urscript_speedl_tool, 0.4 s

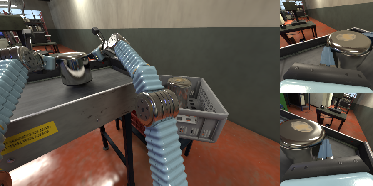R -264 126 645, -79 31 53, 40 -39 83, 0. L -400 129 532, -25 24 94, 95 23 20, 0. Head -40 29. Camera 1173, 0 48 88, 100 0 0

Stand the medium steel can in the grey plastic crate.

speedl(in_tool([0.004, -0.001, -0.018, -0.01, -0.01, 0.00]), a=5) # right
rq_move(255) # right
speedl(in_tool([0.008, 0.005, -0.015, -0.01, 0.00, 0.00]), a=5) # left
rq_move(255) # left
set_head([0.00, 0.00])
